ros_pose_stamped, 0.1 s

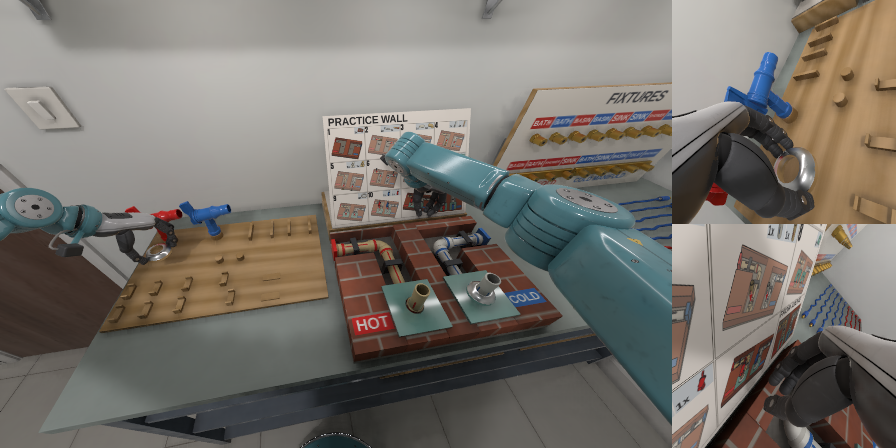R 646 -252 98, -1 -3 -100, 28 -96 2, 11, tips 16 34 124, 24 60 125, 7 60 125. L 522 448 76, -1 -1 -100, -87 49 0, 52, tips 15 -13 125, 24 -79 126, 6 -80 126. Base. Head 0 43. Camera 155 0 507, 73 0 -68, 0 -100 0
right_pose: {position: {x: 0.6457, y: -0.2516, z: 0.0976}, orientation: {x: 0.990, y: 0.140, z: -0.008, w: 0.012}}
right_gripper: {position: 0.0113}
right_thumb: {thumb_x: 0.0156, thumb_y: 0.0340, thumb_z: 0.1242}
right_index: {index_x: 0.0240, index_y: 0.0603, index_z: 0.1254}
right_middle: {middle_x: 0.0067, middle_y: 0.0605, middle_z: 0.1249}
left_pose: {position: {x: 0.5219, y: 0.4478, z: 0.0764}, orientation: {x: 0.504, y: -0.864, z: 0.002, w: 0.006}}
left_gripper: {position: 0.0520}
left_thumb: {thumb_x: 0.0151, thumb_y: -0.0125, thumb_z: 0.1245}
left_index: {index_x: 0.0243, index_y: -0.0794, index_z: 0.1257}
left_middle: {middle_x: 0.0063, middle_y: -0.0797, middle_z: 0.1255}
base: {forward: 0.0000, left: 0.0000, turn_left: 0.000}
head: {pan: -0.002, tilt: 0.751}

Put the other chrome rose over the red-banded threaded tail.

right_gripper: {position: 0.0114}
right_thumb: {thumb_x: 0.0156, thumb_y: 0.0338, thumb_z: 0.1242}
right_index: {index_x: 0.0243, index_y: 0.0600, index_z: 0.1256}
right_middle: {middle_x: 0.0066, middle_y: 0.0599, middle_z: 0.1248}
left_pose: {position: {x: 0.5306, y: 0.4334, z: 0.1038}, orientation: {x: 0.499, y: -0.867, z: 0.004, w: 0.007}}
left_gripper: {position: 0.0492}
left_thumb: {thumb_x: 0.0152, thumb_y: -0.0146, thumb_z: 0.1244}
left_index: {index_x: 0.0241, index_y: -0.0788, index_z: 0.1257}
left_middle: {middle_x: 0.0063, middle_y: -0.0786, middle_z: 0.1254}
base: {forward: 0.0000, left: -0.0002, turn_left: 0.000}
